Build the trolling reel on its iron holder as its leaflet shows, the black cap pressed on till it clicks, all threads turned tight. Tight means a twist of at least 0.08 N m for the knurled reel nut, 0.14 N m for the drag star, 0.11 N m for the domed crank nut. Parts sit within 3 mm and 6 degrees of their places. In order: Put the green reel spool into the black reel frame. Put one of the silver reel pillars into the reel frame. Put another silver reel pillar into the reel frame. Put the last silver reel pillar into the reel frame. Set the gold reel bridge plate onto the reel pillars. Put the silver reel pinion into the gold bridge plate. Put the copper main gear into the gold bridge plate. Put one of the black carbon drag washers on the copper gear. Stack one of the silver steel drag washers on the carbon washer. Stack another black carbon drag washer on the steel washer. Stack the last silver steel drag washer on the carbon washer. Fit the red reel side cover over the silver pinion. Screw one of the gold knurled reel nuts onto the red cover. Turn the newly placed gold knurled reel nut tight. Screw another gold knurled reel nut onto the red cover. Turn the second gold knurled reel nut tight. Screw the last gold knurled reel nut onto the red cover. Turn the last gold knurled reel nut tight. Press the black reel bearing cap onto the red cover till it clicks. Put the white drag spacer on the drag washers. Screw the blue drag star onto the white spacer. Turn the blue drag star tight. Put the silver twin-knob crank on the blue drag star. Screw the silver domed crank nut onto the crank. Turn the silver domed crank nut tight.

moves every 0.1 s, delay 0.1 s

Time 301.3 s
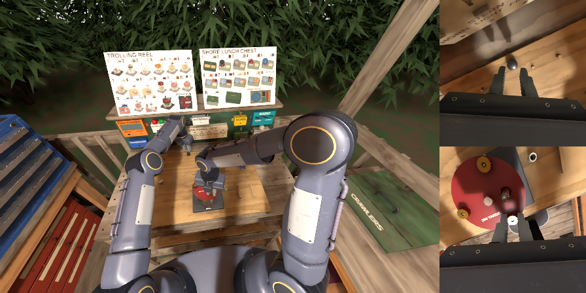C545 R490651326500600499591499459016e538542291 L448667409506599513592499462025e436599324

R500499500500557500500
R500499500500558500500e489498492
R500499500501559500500
R501499500501558499500
R501499499500555499500
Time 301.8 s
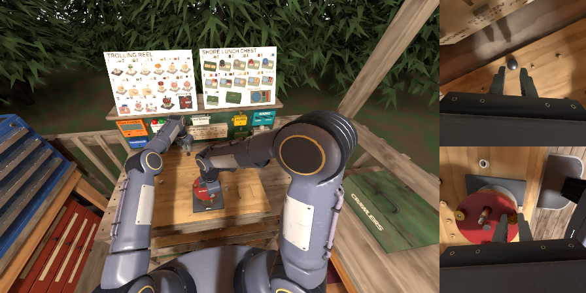C545 R489651326500600499510500401016e532541286 L448667409506599513592499462025e436599324

R501499499500535500500
R501499499500513500500
hold
hold
R501499499500496500510
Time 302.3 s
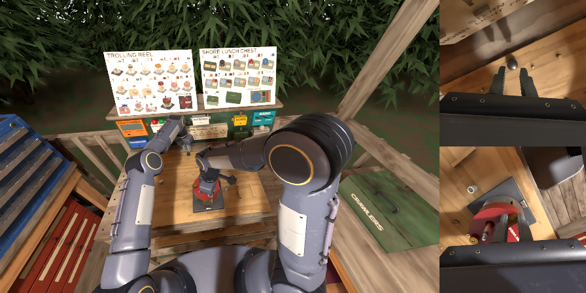C545 R490651326500600499469499405016e530540284 L448667409506599513592499462025e436599324

R501499499500489500509
R501499499500471500500
R501499499500454500500
R501499499500445500500
R500499499500444500500
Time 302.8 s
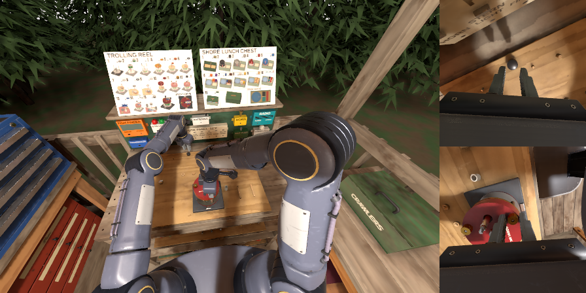C545 R490651326500600499517499402025e534541287 L448667409506599513592499462025e436599324

R500499499500445500500
R500500499500444500500
R500500499500443500500
R500500499500444500500
R500499499500444500500
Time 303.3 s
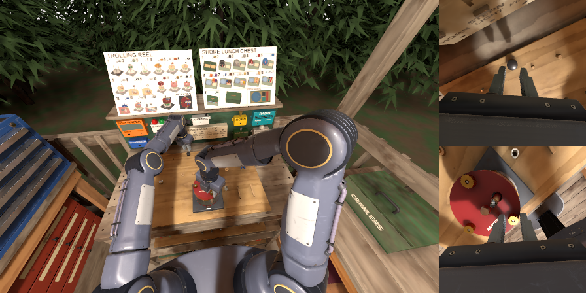C545 R490651326501600500593499463025e540543293 L448667409506599513592499462025e436599324

R501499499500444500500e514507514
R501499499500444500500
R501500499500445500500
R500500499500444500500
R500500499500445500500
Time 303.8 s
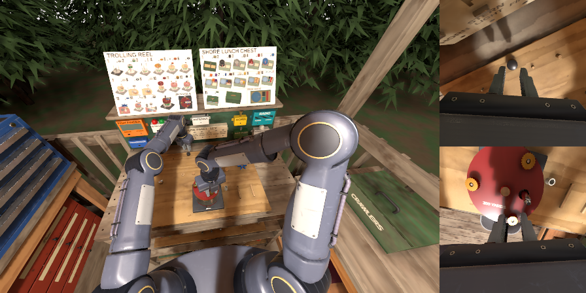C545 R490651326500600501580500560025e546546298 L448667409506599513592499462025e436599324

R500499499500444500500
R500499499500443500500
R500500499500443500500
R500500499500445500500
R500500498500444500500
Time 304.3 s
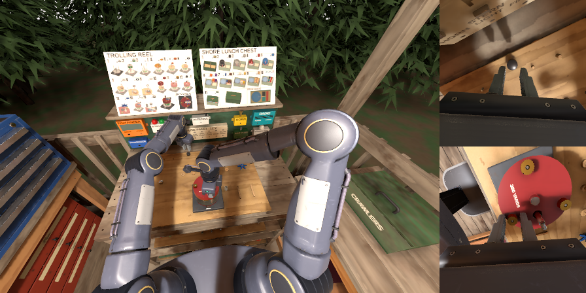C545 R490651326500600500491500600025e552550304 L448667409506599513592499462025e436599324

R500499499500443500500
R500499499500444500500
R500499499500445500500
R500500499500444500500e510514515
R500500499500448500500
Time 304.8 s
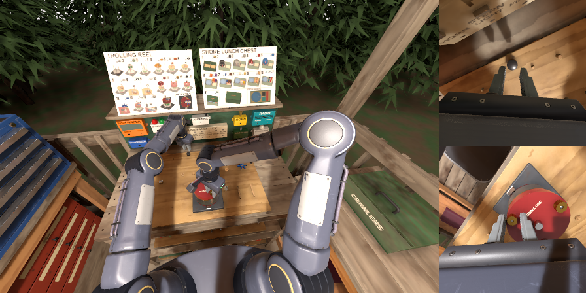C545 R489651326500600500410500544025e557555310 L448667409506599513592499462025e436599324

R500500499500466500500
hold
hold
hold
hold
R500499499500504500475
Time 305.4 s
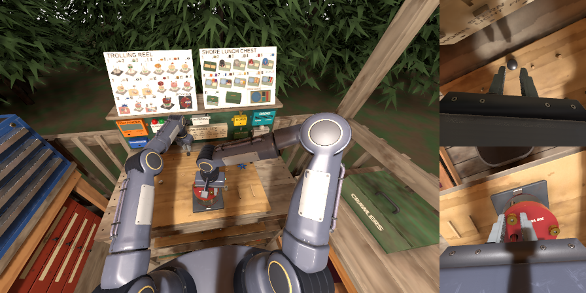C545 R489651326500600500400500506025e558558312 L448667409506599513592499462025e436599324

R500499499500510500500
R500499499501528500500
R500500499501546500500
R501500499500554500500
R501499499500556500500
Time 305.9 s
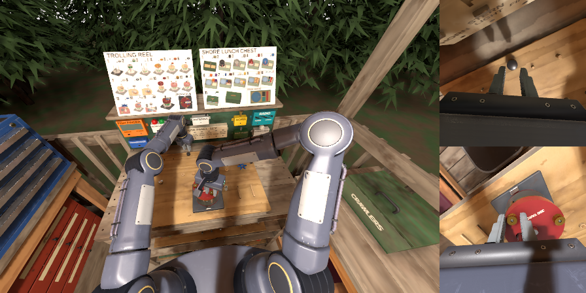C545 R489651326500600500414500552025e555554308 L448667409506599513592499462025e436599324

R500499499500556500500
R500499498500556500500
R499500499500556500500
R500500499500555500500e492494492
R500500499501557500500
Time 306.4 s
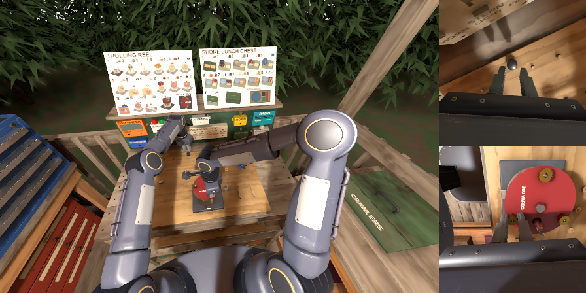C545 R490651326500600500499500600016e550549303 L448667409506599513592499462025e436599324

R500500499501556500500
R500500499500556500500
R500500499500556500500
R500500499500556500500
R500500499500555500500
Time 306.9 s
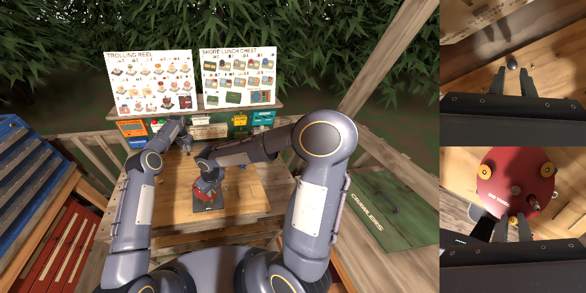C545 R490651326500600500585500553016e545545297 L448667409506599513592499462025e436599324

R500500499500556500500
R500500499500556500500
R500500499500556500500
R500500499500555500500
R500500499500556499500e489497493
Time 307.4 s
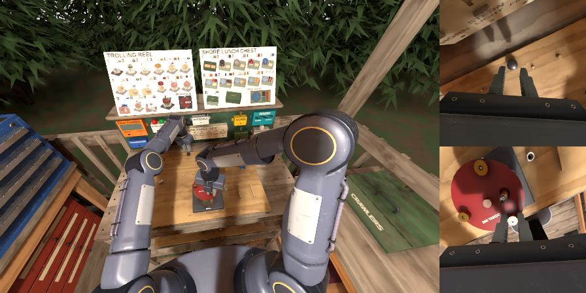C545 R490651326500600500590500456016e539542291 L448667409506599513592499462025e436599324

R500500499500557499500
R500500499500556500500
R500499499501556500500
R500499499501556500500
R500499499500554500500
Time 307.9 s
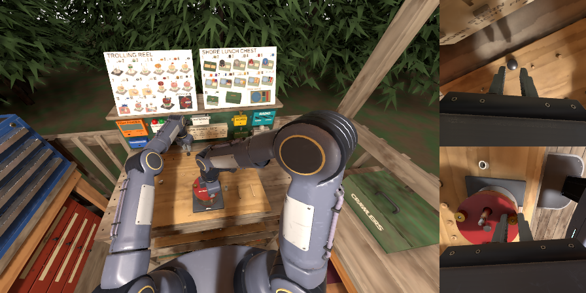C545 R490651326500600500509500400017e532541285 L448667409506599513592499462025e436599324

R500499499500534500500
R500499499500513500500
hold
hold
R500499499500500500510 L500499498500500500513
R500499499500500500509
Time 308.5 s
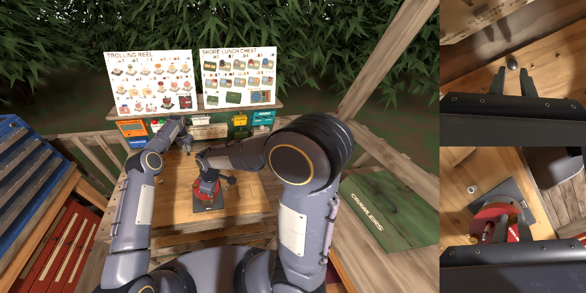C545 R490651326500600500469500405016e530540284 L448667409506599513592499462025e436599324

hold
hold
hold
R501500499
R501492499 L501504499
R501477499 L500512499
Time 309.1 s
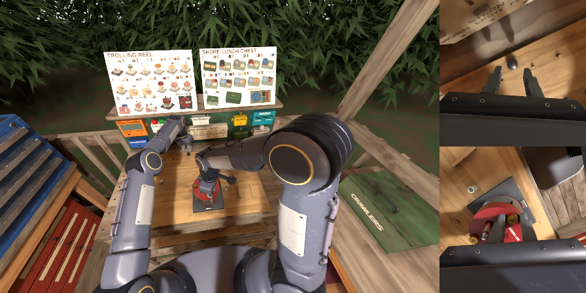C545 R490651326500600499469500405025e530540283 L448667409506599513592499462038e436599324

R506464502500492500500 L500519499
R515460506500479500500 L500521499
R525467510500465500500 L501519499
R532482514500454500500 L501514499
R536495516500448500500 L500508499
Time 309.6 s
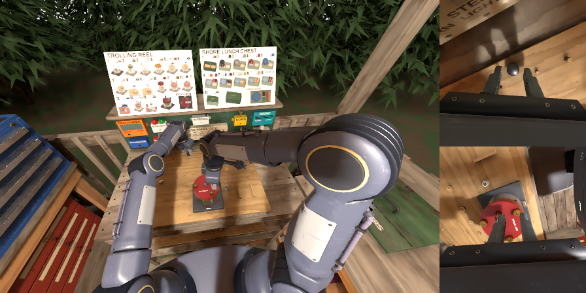C545 R497635330500600500505500400025e545537280 L448677409506599512592499462038e436604325

R537502517500446500500
R537504516500446500500
R537505516500445499500
R536504516500446499500
R537504517500446500500
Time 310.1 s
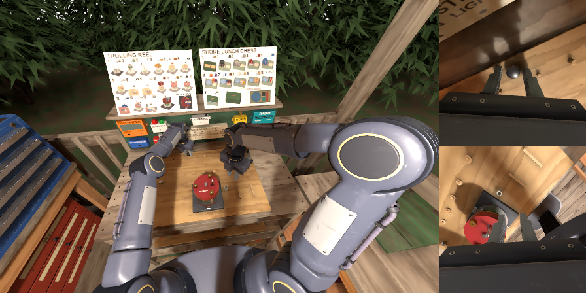C545 R516636339500600500586500450025e556539283 L448678409506599512592499462038e436605325

R537504516500446500500
R536504516501446500500
R535504516501447500500
R533504515500450500500
R528503512500458499500
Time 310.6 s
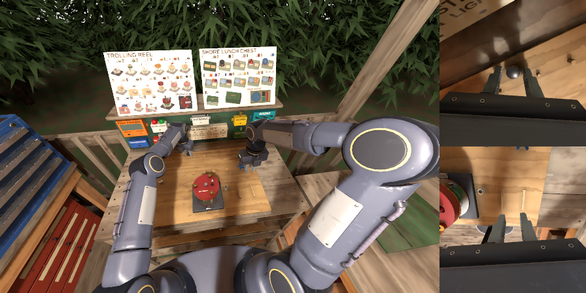C545 R536639348500600500591500543025e564542285 L448678409506599512592499462038e436605325

R520502509500470499500
R511500504500483500500 L500499498
R504499501500493500500
R500499499501498500500
hold
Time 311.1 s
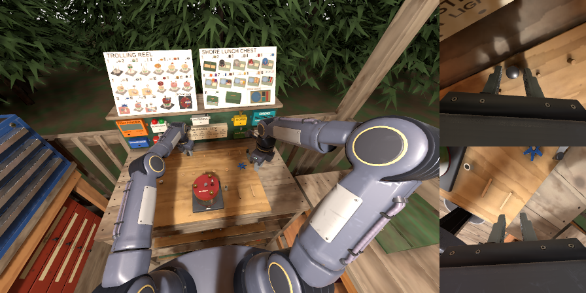C545 R543639351500600500568500574025e566543286 L448678409506599512592499462038e436605325

hold
L500499499500500500462
hold
hold
hold
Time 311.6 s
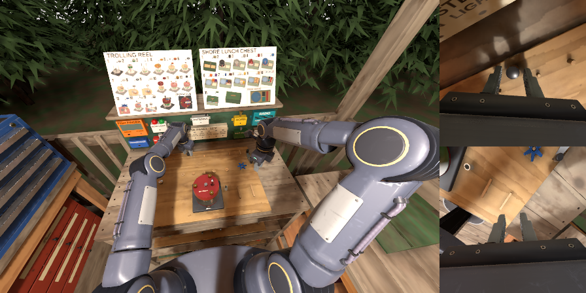C545 R543640351500600500568500574025e566543286 L448678409506599512592499462037e436605325

hold
hold
L501492495
L503479490501501501500
L508468481501502501500
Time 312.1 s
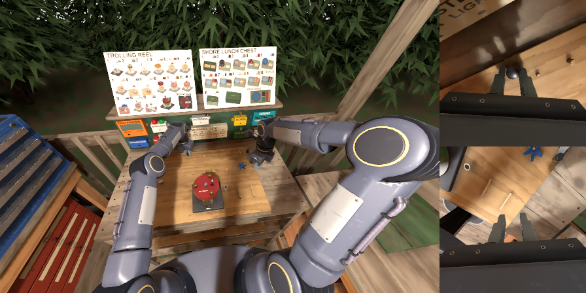C545 R543640351500600500568500574025e566543286 L449676408506599512592499462023e435600324

L514466469500504500500
L519470460500506500500
L521474456500506500500
L521476455499506499500
L521476456499506499500
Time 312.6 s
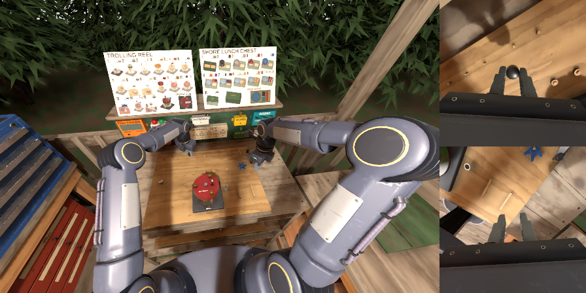C545 R543640351500600500568500574025e566543286 L457661390506599513589501454023e429573312

L521476455499506500500
L522476455499506500500
L522476455500506500500
L521476455500507500500e496476474
L521476455499507500500
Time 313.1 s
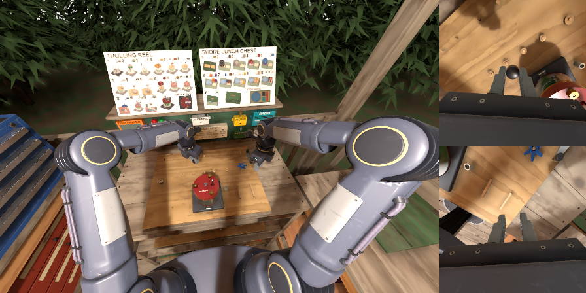C545 R543640351500600500568500574025e566543286 L468649367507599513583501445023e427556297

L521476456499506500500
L522477456499506500500
L522479455499506500500
L520491458500506500500
L515511467500505500500
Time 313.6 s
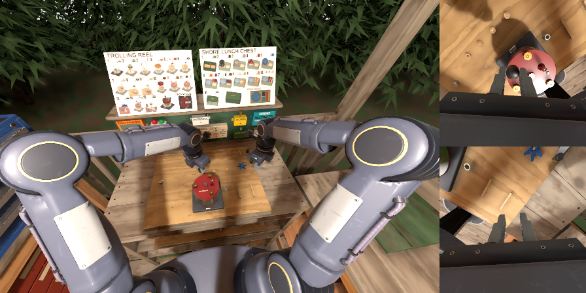C545 R543640352500600500568500574025e566543287 L478638346508599511577501436023e427548285

L510523478
L504523489499501499500
L501515497
L499507499
hold
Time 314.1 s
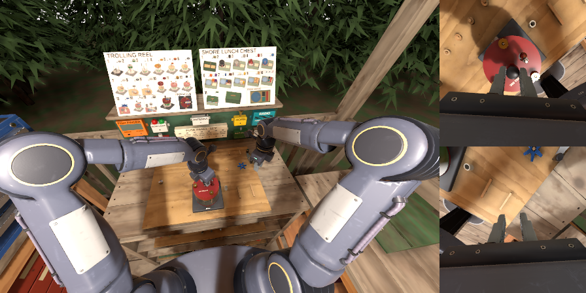C545 R543640352500600500568500574025e566543287 L483647337510599510574500433023e429547285

R500499499
hold
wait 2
L500499500
hold
hold
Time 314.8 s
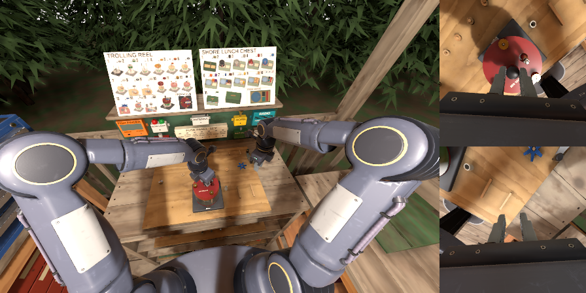C545 R543640352500600500568500574025e566543287 L483647337510599510574500433023e429547285

L499500499
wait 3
L500501499
hold
L500502499
L499502499
L499503499
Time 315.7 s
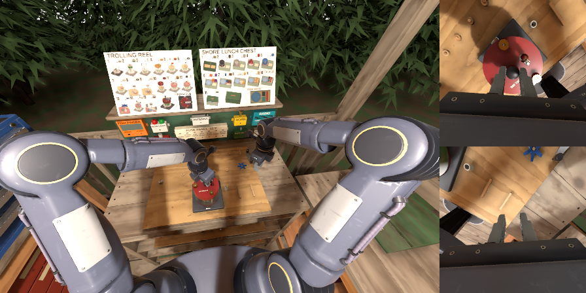C545 R543640352500600500568500574025e566543287 L483648337509599510574500433023e429548286

L500503499
L500504499
L500504499
L499503499
L499502499
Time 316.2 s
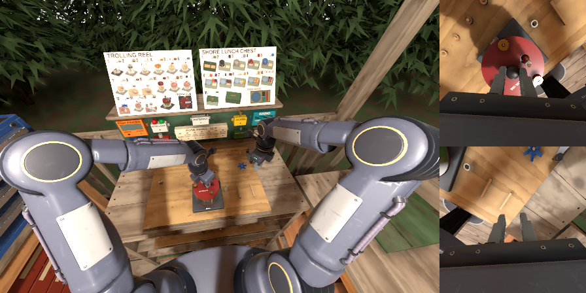C545 R543640352500600500568500574025e566543287 L483650337510599510574500433023e429548287

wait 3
L500501499
L500502499
L500503499
L499504499
hold
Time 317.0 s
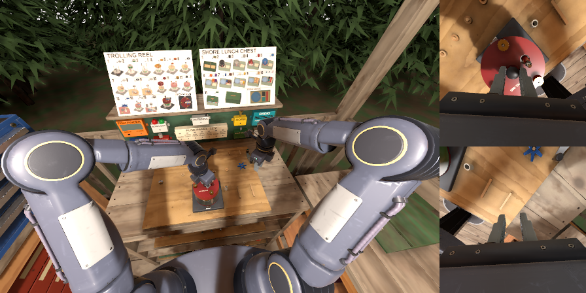C545 R543640352500600500568500574025e566543287 L483651337510599510574500433023e429548287

hold
L499501499
L499499499
hold
hold
R499499498500500500505 L499499499501500501510
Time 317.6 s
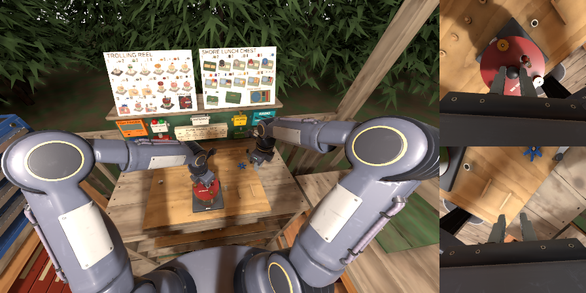C545 R543640352500600500568500574025e566543287 L483651337510599510574500433023e429548287

L499499499500500501509
L499499499500500500500
R500499499
L500496499
L498483499
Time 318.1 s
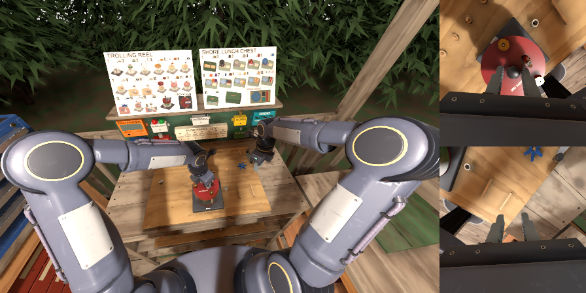C545 R543640352500600500568500574030e566543287 L483651337509599510574500433032e429548287

R498501499500498500500 L493471501500498501500
R486507497501489502500 L477473506499493501500
R473515496503478504500 L461485511498488501500
R461522495504469505500 L450502515497485502500
R455525494503463506500 L448515515497484502500
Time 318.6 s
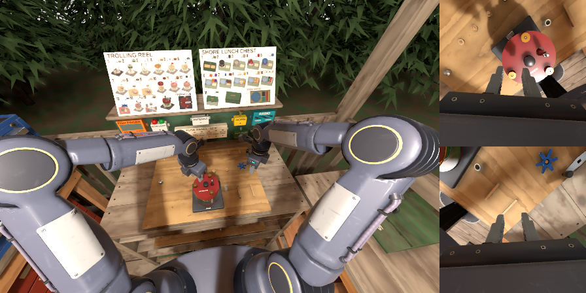C545 R533645351495600503544500590030e565544290 L468642342506599509583500445032e424546281

R453526493502462508500 L449521515498484502500
R454526492501462508500 L449521514498484502500
R457526491500464508500 L449521514497484501500
R463526492500469507500 L448521514497484501500
R475522494500479505500 L448521515497485501500
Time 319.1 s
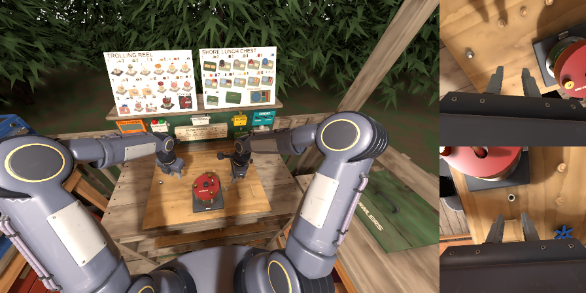C545 R510660347482598496480500598030e562552305 L441653350502600504596500471032e418551285

R487516497500489503500 L451521514498485501500e485517515
R495509498500495501500 L453522513498485501500
R498502499 L460521511498487501500
L472519507498491501500
L485516504
